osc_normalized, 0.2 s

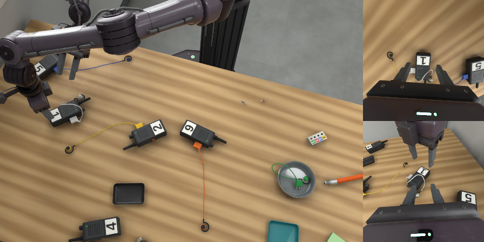R 549 97 116, 57 51 -64, 66 -75 0, 38. L 645 179 99, 0 0 -100, 2 -100 0, 67. Base. Camera 456 830 1127, -17 -37 -91, -91 42 0

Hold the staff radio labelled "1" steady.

[-0.003, 0.000, 0.001, 0.000, 0.000, 0.000, 0.31, 0.002, 0.000, 0.156, 0.000, 0.000, 0.000, -0.21, 0.000, 0.000, 0.000]
